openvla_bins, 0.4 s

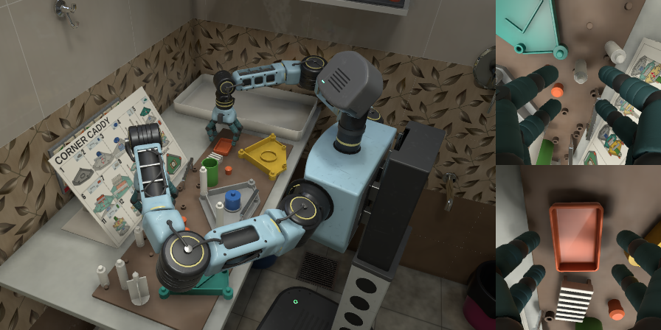R -86 -100 1464, -4 78 62, 96 21 -21, 67, tips 19 -42 131, 19 42 131, -19 42 131, -19 -42 131. L -239 111 1044, -3 77 63, -100 -8 4, 35, tips 19 26 131, 19 -26 131, -19 -25 131, -19 25 131. Base. Camera 904, 4 -78 -63

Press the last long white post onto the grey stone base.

128 128 128 128 128 128 155 128 128 128 128 128 128 128 128 128 128 128 128 88 176 81 130 86 94 78 128 128 128 128 128 128 128 128 128 128 128 128 128 128 128
